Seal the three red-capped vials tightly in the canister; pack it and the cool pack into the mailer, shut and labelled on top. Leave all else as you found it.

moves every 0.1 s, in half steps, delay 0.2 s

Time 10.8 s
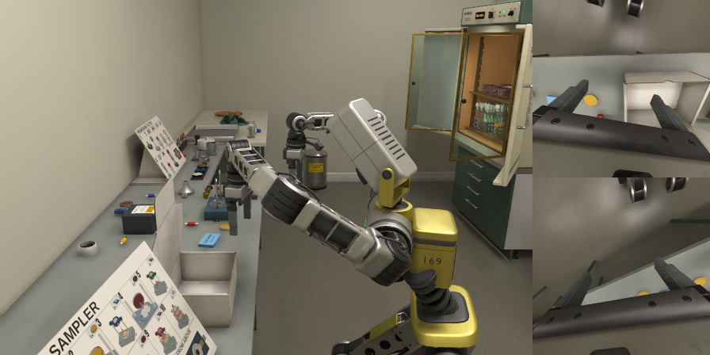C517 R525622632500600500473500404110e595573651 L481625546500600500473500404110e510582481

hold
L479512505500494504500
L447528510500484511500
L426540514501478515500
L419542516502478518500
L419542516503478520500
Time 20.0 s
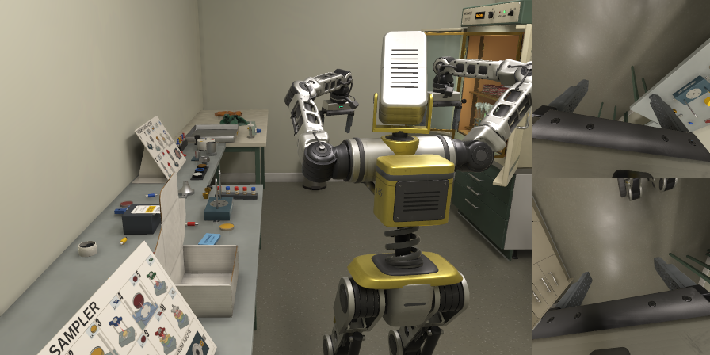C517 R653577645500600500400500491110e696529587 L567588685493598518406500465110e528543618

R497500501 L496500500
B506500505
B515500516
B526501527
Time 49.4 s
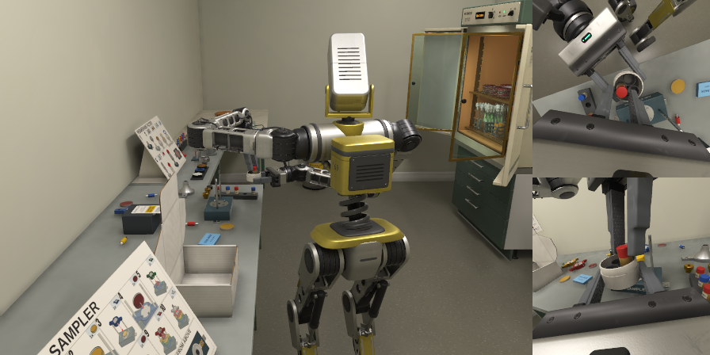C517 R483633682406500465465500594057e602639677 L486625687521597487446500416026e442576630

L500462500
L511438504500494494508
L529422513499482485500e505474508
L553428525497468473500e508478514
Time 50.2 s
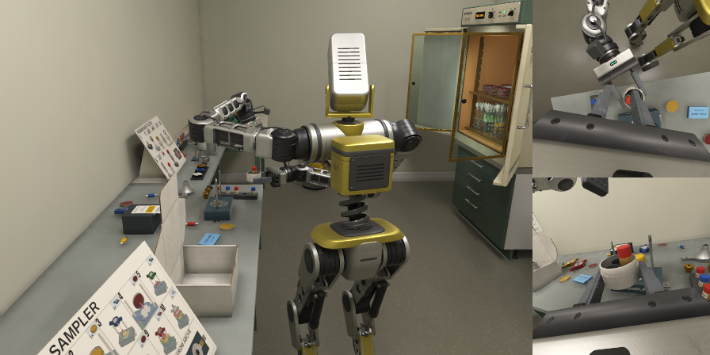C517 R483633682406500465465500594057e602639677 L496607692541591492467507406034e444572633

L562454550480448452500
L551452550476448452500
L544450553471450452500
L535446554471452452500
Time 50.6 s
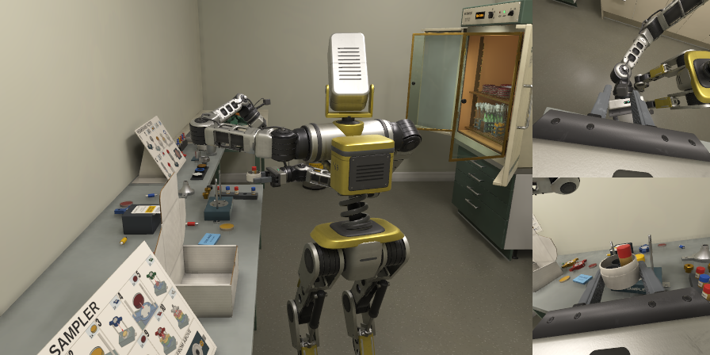C517 R483633682406500465465500594057e602639677 L511598702571570505508499400034e444575635

L526446555469454452500
L514448557468456451500
L507448560465456452500e502502505
Re499498497 L500452560463458451500e502500505
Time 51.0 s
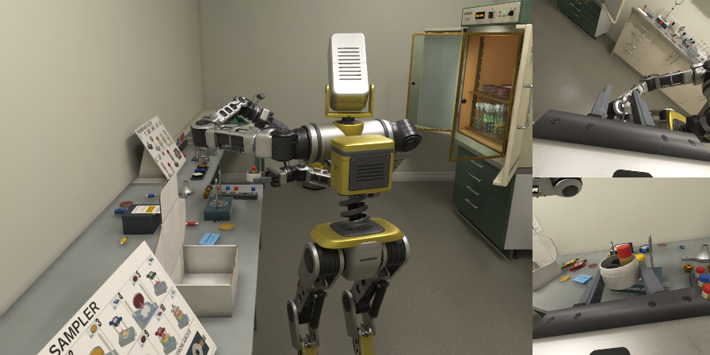C517 R483633682406500465465500594057e602639677 L519587714587544521537469412034e445577637

L492456559463460451500
L483460560461462451500
L476462562462462449500
L472468562462464449500
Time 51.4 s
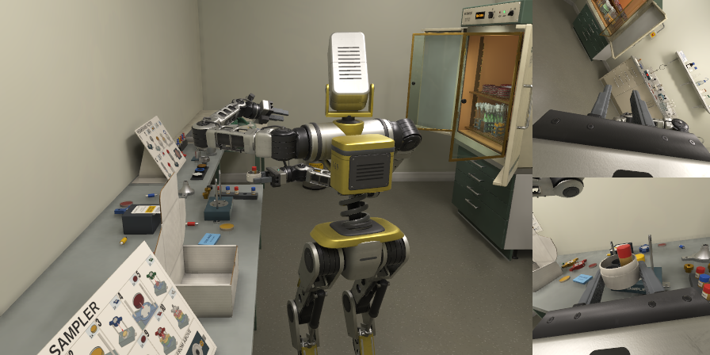C517 R483633682406500465465500594057e602639677 L519576727589520541542433439034e446578638

L466474560460466448500
L458482559460466448500
L452488557460466448500
L451492554461468446500
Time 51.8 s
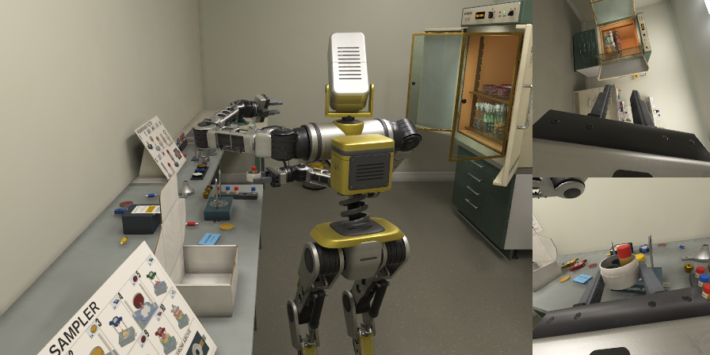C517 R483633682406500465465500594057e602639677 L513569741580502561523407473034e446579640

L447498553463468447500
L442506550463468447500
L440514545463468445500
L439522541464468443500
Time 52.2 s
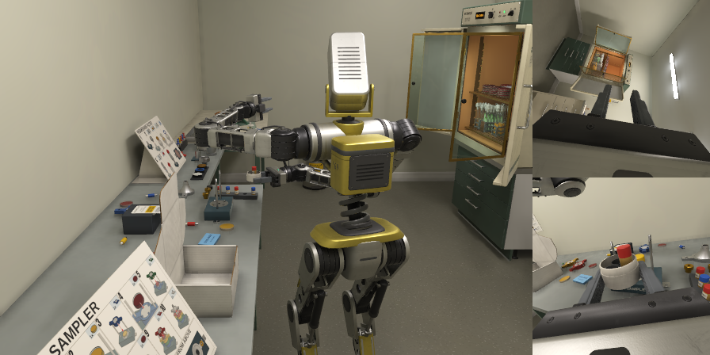C517 R483633682406500465465500594057e602639677 L502567753561494579486401503034e447578641

L438528538463468445500
L439534534463468445500
L440540528466468444500
L440548522466466444500
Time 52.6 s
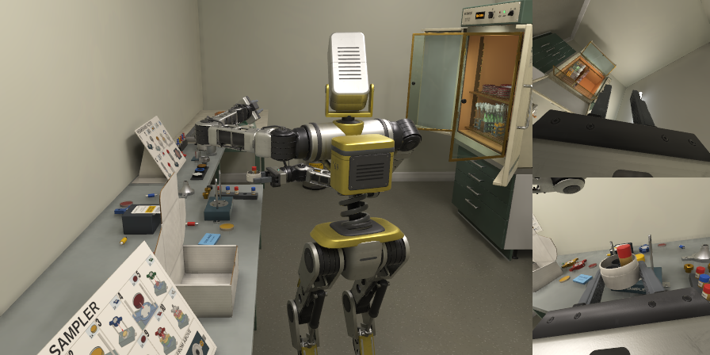C517 R483633682406500465465500594057e602639677 L489572762538497592445419520034e448576642

L440552516465466446500
L444556511467464447500
L447562505468462445500
L451568498468462445500
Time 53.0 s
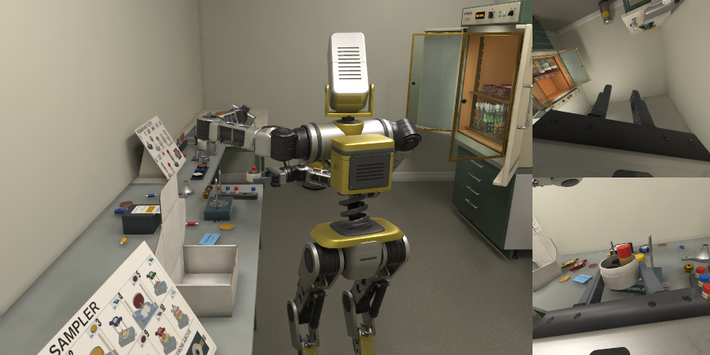C517 R483633682406500465465500594057e602639677 L478580766518508598415451520034e449573643

L453570493469462447500
L458572486469462447500
L463574479468460449500
L470576471468458451500
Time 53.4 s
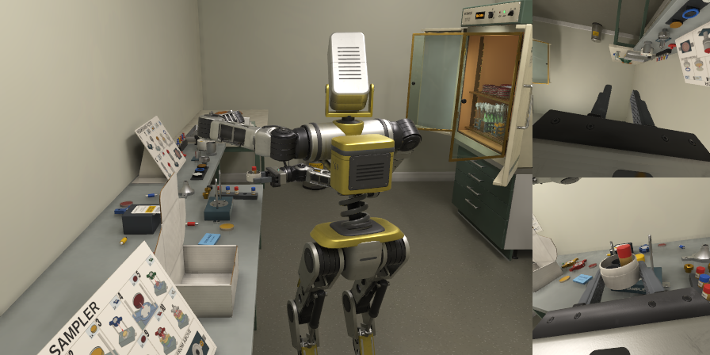C517 R483633682406500465465500594057e602639677 L465596767496531595400497497034e449573645

L475576465468456451500
L479576460468454451500
L486574454466452455500
L492572448465452457500
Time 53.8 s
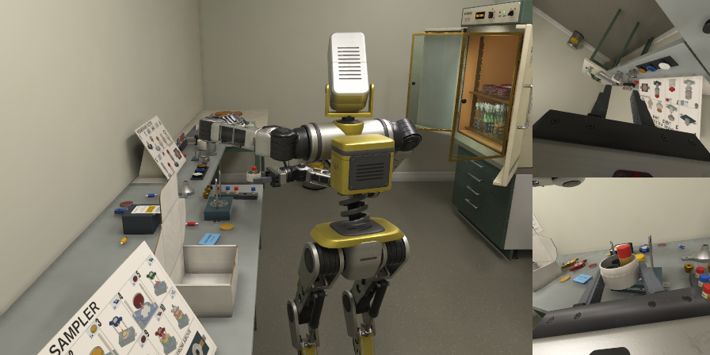C517 R483633682406500465465500594057e602639677 L458612761485556581412530463034e450575646

L499570442465452458500e506502507
L503564437464450460500
L509558433462448464500
L517554427462448466500
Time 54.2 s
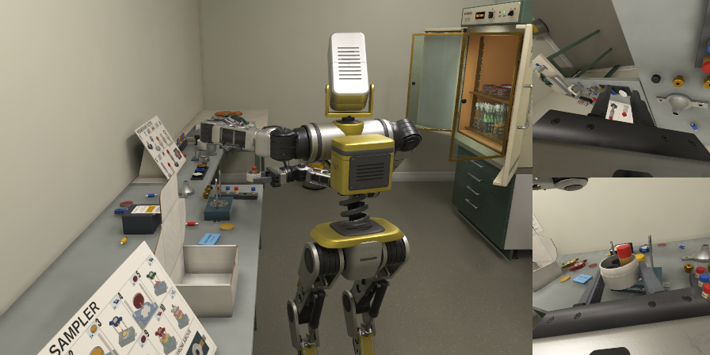C517 R483633682406500465465500594057e602639677 L456628749483580558444540427034e451577648

L523548423459450467500
L525540419456448470500
L530534417454448474500
L525522435464460482500
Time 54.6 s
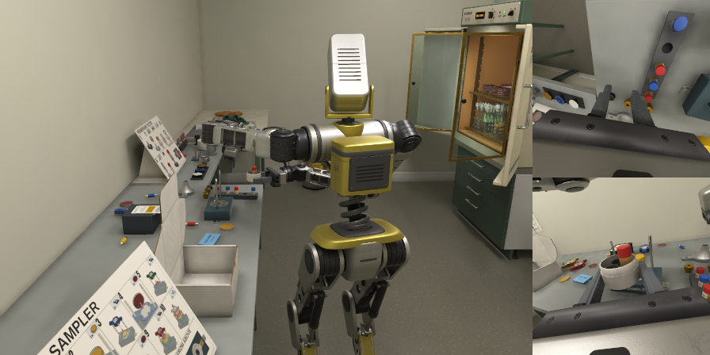C517 R483633682406500465465500594057e602640677 L460640734490596526487525404034e452579649

L512510468482482491500
hold
hold
hold
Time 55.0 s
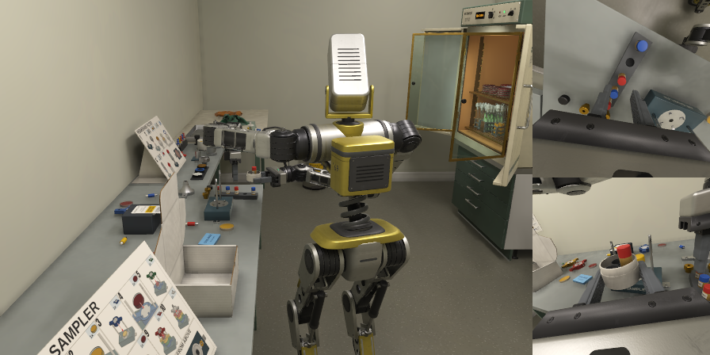C517 R483633682406500465465500594057e602640677 L464645721500600500517500401034e453581650

hold
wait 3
L500528500e502504501
L500552500500502500500
L500554500
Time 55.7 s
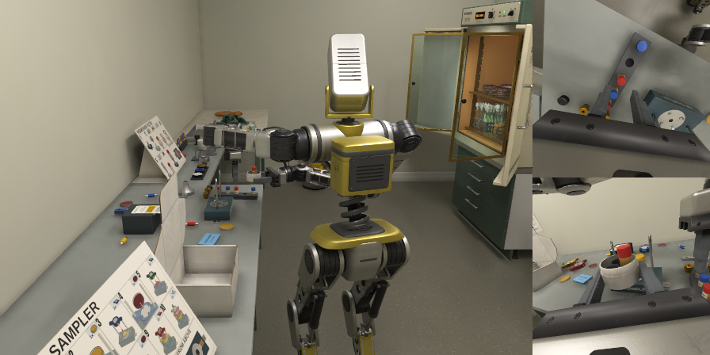C517 R483633682406500465465500594057e602640677 L464645721500600500516500401034e453581650

L500542500
L500528500
L498518499
L500510500
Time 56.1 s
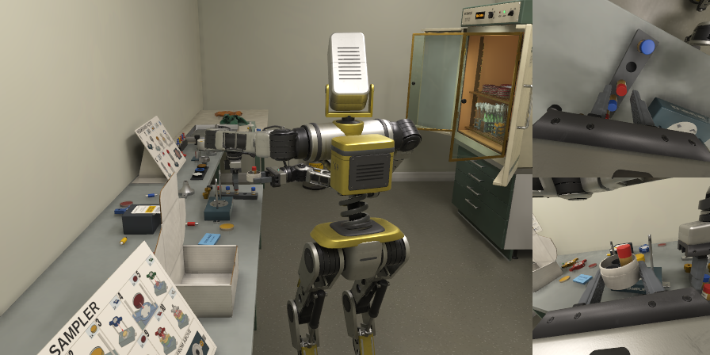C517 R483633682406500465465500594057e602639677 L464656721500600500515500401034e454585651

hold
hold
L500498500500500500480
hold
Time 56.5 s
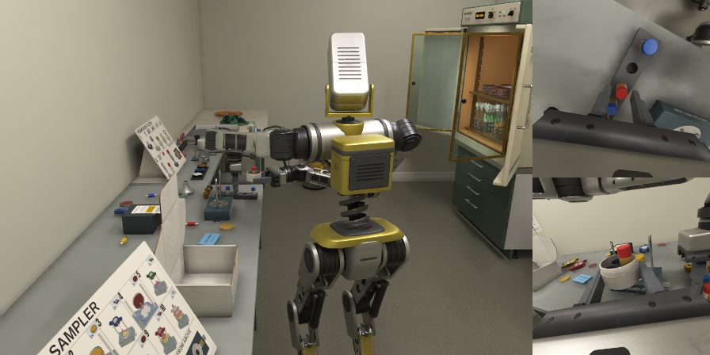C517 R483633682406500465465500594057e602639677 L464658721500600500515500401034e454587651

hold
hold
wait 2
L500480500
L500458500
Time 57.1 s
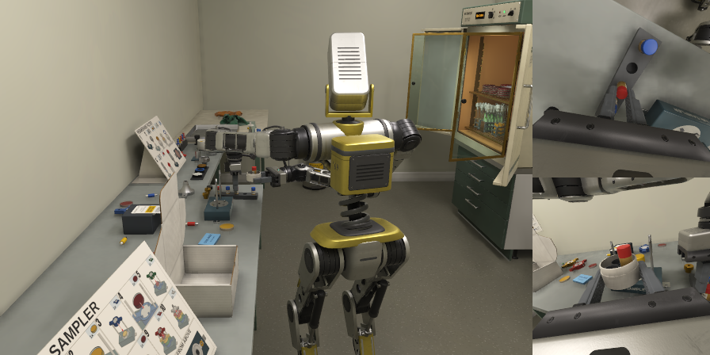C517 R483633682406500465465500594057e602639677 L464658721500600500515500401017e454586651

L500432500
L501412496e490458492
L506398483500496500500e487452484
L513392471500492500500e483452472
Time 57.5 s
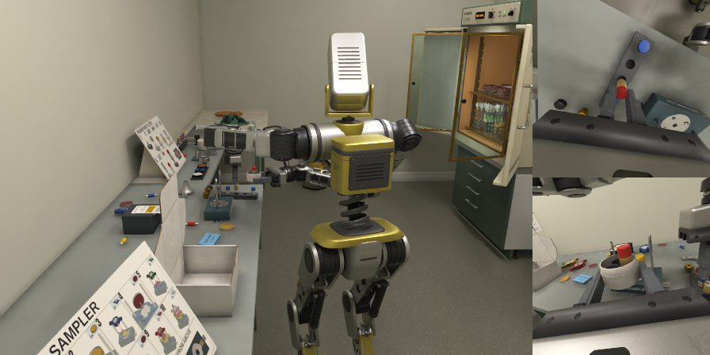C517 R483633682406500465465500594057e602639677 L464647721500600500515500401017e453583650

L518392458498490499500e483454468
L524394449498488499500
L528398438498486499500
L531406431498484499500
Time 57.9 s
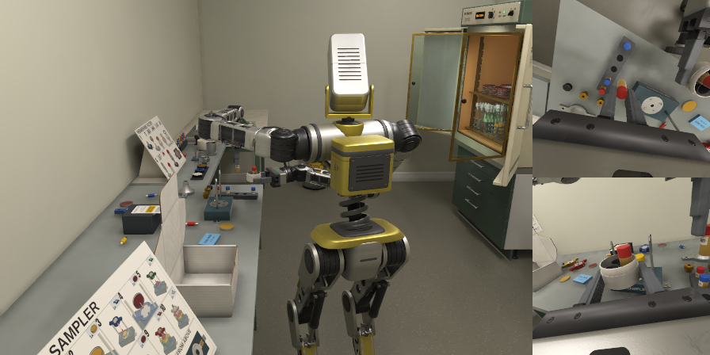C517 R483633682406500465465500594057e602640677 L468624714500600500521500402017e450573645

L537416422498480499500
L540430415498478499500
L543462405498478499500e481482443
L543498405498478499500e479500443
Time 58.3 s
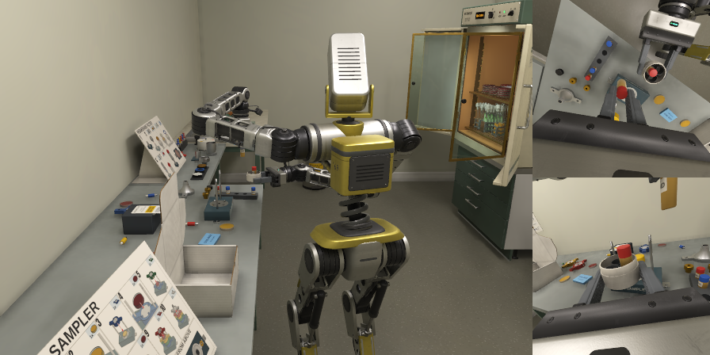C517 R483633682406500465465500594057e602639677 L475604698500600500534500406017e446566635

L530540434498484499500e484516459
L514566469498492499500
L505550491
L503518499
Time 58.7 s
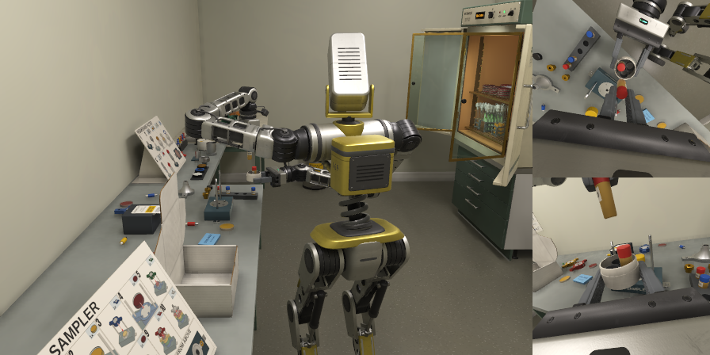C517 R483633682406500465465500594057e602639677 L482606682499600500546500411017e442565625

hold
hold
L499520502
L499536502
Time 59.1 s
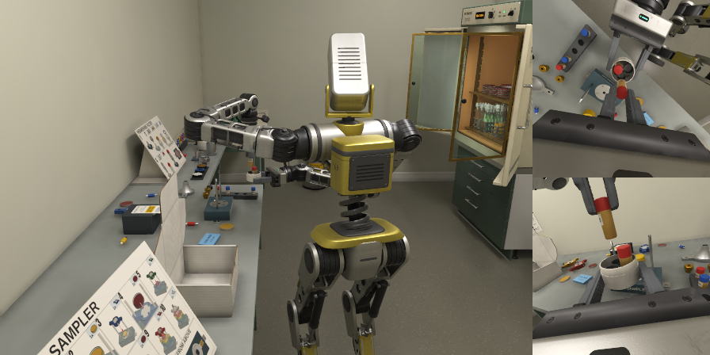C517 R483633682406500465465500594057e602639677 L482611682500600500546500411017e441567624

L500542500
L500536500
L500532500
L500528500
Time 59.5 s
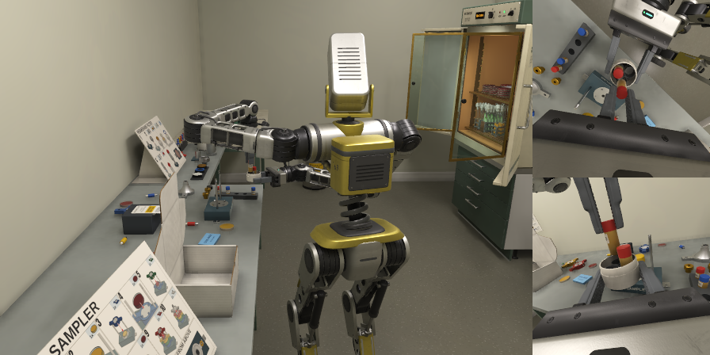C517 R483633682406500465465500594057e602639677 L482618682500600500546500411017e441570623

L501526498
L500524500
L500514500
hold
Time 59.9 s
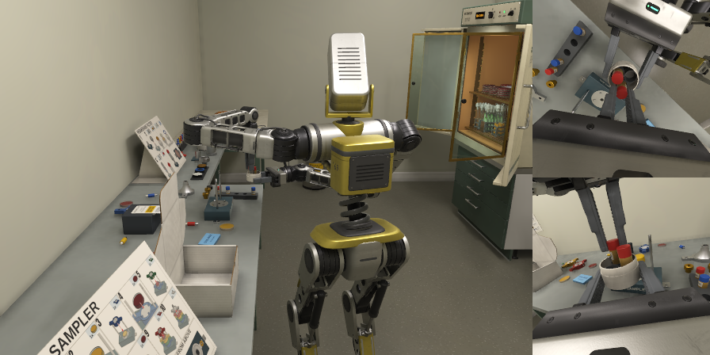C517 R483633682406500465465500594057e602639677 L482624682500600500546500411017e441572623

hold
L500500500
hold
L500500500500500500510
L500500500500500500509
hold
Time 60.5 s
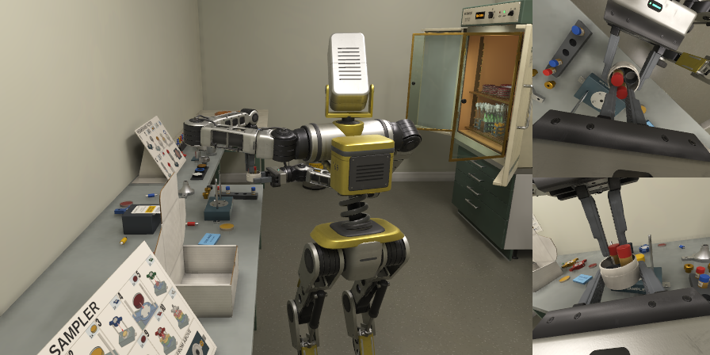C517 R483633682406500465465500594057e602639677 L482625682500600500546500411017e440573623

hold
L500488500
L500466500
L499440504500504500508
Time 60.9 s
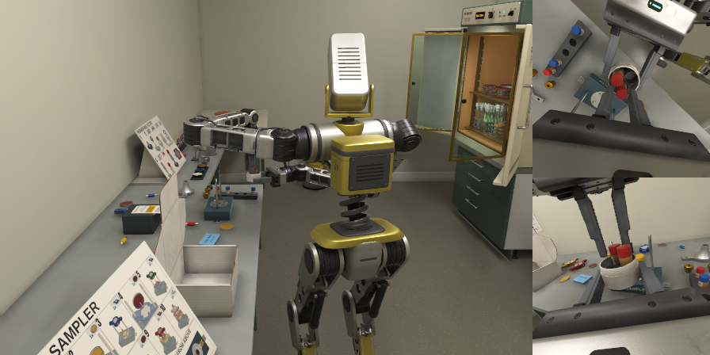C517 R483633682406500465465500594057e602639677 L482625682500600500546500411026e440573623

L492420510500510500500
L477426527500524500500e509468514
L456452552500546500500
L441484569500562500500
